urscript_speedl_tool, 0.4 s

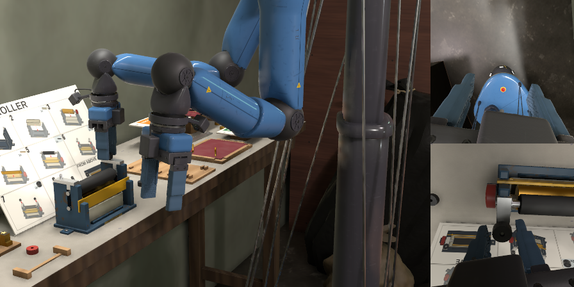R -274 488 1649, 0 100 0, -25 0 -97, 36. L -100 429 1161, -11 99 -9, -61 0 79, 72. Camera 624, 0 27 96, 100 0 0

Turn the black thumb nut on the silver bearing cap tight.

speedl(in_tool([0.001, 0.001, 0.001, 0.00, 0.00, -0.76]), a=5) # right
rq_move(206) # right
speedl(in_tool([0.000, 0.000, 0.000, 0.00, 0.00, 0.00]), a=5) # left
rq_move(59) # left
